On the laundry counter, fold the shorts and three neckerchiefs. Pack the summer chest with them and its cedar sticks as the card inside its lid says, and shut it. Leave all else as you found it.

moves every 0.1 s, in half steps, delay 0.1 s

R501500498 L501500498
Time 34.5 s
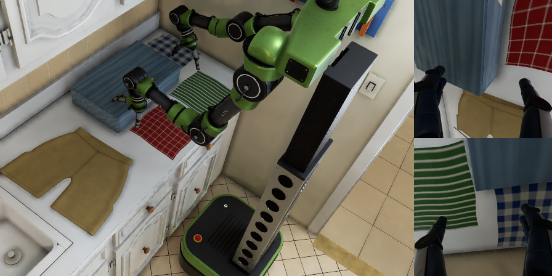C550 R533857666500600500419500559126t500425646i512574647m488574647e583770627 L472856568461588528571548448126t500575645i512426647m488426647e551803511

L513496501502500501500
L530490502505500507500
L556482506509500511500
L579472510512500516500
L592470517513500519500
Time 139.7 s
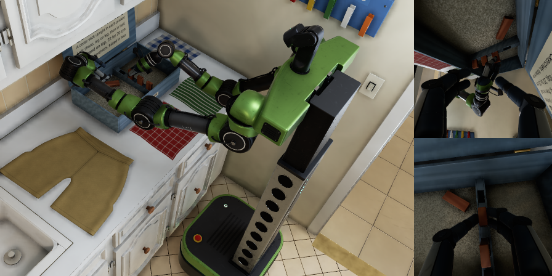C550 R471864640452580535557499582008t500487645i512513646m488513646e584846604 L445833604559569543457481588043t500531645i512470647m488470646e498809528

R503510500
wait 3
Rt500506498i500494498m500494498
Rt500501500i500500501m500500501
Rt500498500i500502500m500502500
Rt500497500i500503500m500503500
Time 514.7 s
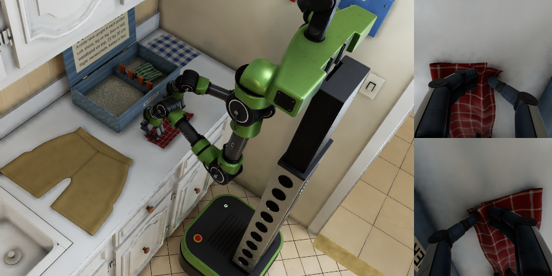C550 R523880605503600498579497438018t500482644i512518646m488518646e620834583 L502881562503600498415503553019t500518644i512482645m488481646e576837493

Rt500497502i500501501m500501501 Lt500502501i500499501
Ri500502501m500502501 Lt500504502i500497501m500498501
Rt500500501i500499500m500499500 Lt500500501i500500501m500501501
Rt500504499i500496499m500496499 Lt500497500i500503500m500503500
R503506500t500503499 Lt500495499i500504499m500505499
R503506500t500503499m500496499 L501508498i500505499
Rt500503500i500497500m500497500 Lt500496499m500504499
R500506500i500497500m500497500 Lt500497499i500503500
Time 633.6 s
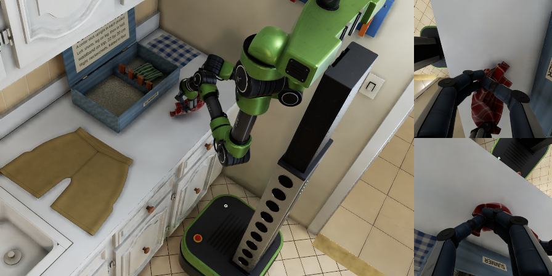C550 R556855617498600501504501400000t500496642i512506645m488506645e641808581 L534854586498600501425498566000t500504641i512495644m488492645e577808493

R482452511504500498500 L481454510503494503500
R482454511505500497500 L481454510505494504500
R481454513 L481456510503494505500
R480454514504500498500 L479456511
R480456514 L478456513
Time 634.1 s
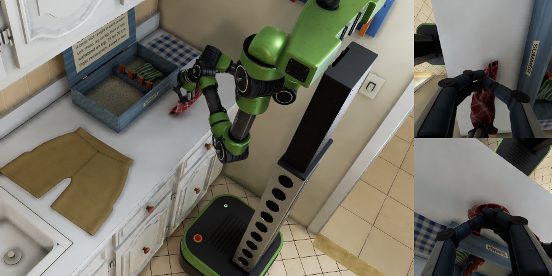C550 R551844620500600504504504400000t500496642i512506645m488506645e634808582 L530844588495600504422494563000t500504641i512495644m488492645e576808497

R480456514 L475458513502498501500
R478456516 L475458513
R477456517 L476458516
R477458517 L476458516
R477458517 L473458516
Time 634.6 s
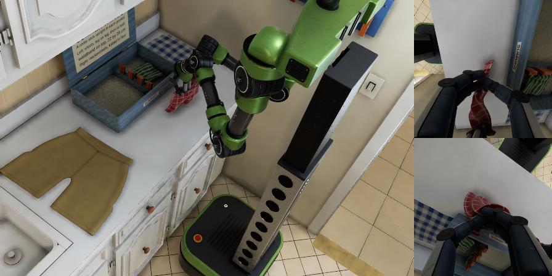C550 R546834623500600505504505400000t500496642i512506645m488506645e626807584 L524834592494600504422493562000t500504641i512495644m488492645e573807504

R476458519501500498500 L473460516
R476458521 L471460517
R475460523 L472462520
R475460523 L470462519
R474462520 L470464519
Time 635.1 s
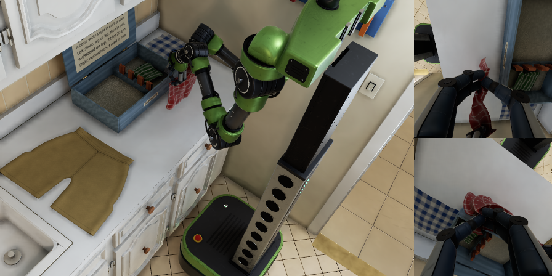C550 R541825628500600505504505400000t500496642i512506645m488506645e617804587 L518825596494600504422493562000t500504641i512495644m488492645e568806512

R477468517 L476468516
R482476514 L481476513
R491486508 L489486506
hold
hold
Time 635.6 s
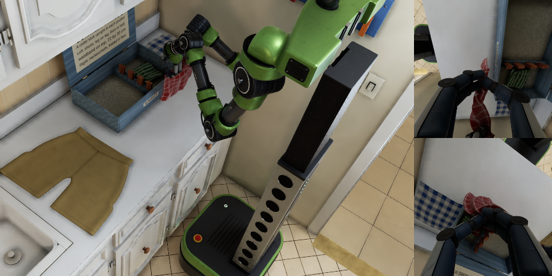C550 R536819632501600505504505400000t500496642i512506645m488506645e611802589 L513819599494600504422493562000t500504641i512495644m488492645e565804517

hold
hold
hold
hold
hold
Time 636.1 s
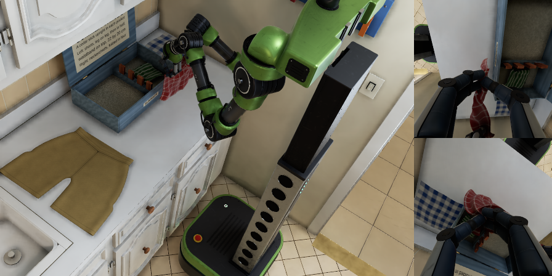C550 R536819632500600506504506400000t500496642i512506645m488506645e611802589 L513819599494600504422493562000t500504641i512495644m488492645e565804517

hold
hold
hold
hold
hold
